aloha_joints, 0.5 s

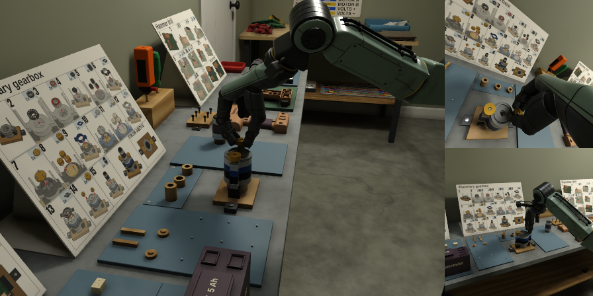R joints 2 3 113 -26 -89 42, 556 -90 105, 0 0 -100, 65 -76 0, 13, tips 19 41 148, 31 71 148, 10 76 150, -13 51 68. Torso joints 766. Camera 754 659 437, -19 -89 -42, -98 21 0
[0.030, 0.047, 1.981, -0.457, -1.557, 0.729, 0.11, 0.019, 0.041, 0.148, 0.031, 0.071, 0.148, 0.010, 0.076, 0.150, -0.013, 0.051, 0.068, 0.766]

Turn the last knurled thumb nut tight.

[-0.012, 0.089, 1.931, -0.570, -1.670, 0.935, 0.00, 0.024, 0.076, 0.132, 0.029, 0.064, 0.145, 0.007, 0.055, 0.140, -0.013, 0.051, 0.068, 0.766]
